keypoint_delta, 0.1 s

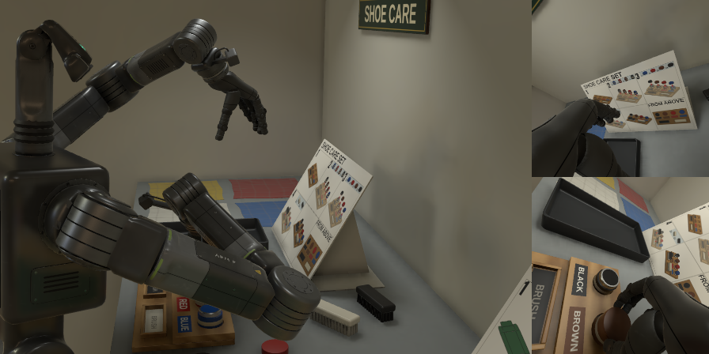R -132 535 1254, 0 100 0, 33 0 94, 42, tips 15 17 124, 23 74 125, 6 74 125, -10 43 56, -22 42 51. L -51 248 1330, 0 100 0, -78 0 -63, 96, tips 15 12 123, 21 -106 124, 4 -106 125, -13 -107 122, -28 -104 102. Base. Camera 602, 0 25 97, 100 0 0

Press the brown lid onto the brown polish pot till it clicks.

R500500500505500514495500485t502537489i499481495m500482494r500499500l501500500 L500501500500499500500499500 B500500500
